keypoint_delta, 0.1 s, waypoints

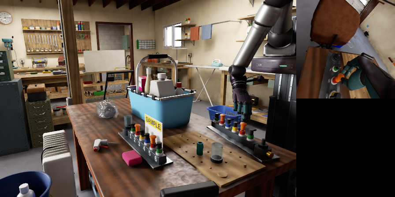R 433 304 873, 0 100 0, -15 0 -99, 9, tips 15 35 124, 24 59 125, 6 59 125, -10 40 66, -22 39 60. Base. Camera 435, -1 22 97, 100 3 0

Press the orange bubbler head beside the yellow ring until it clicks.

R500502501501501496501500496t500500500i500500499m501500500r500500500l500500500 B500500500
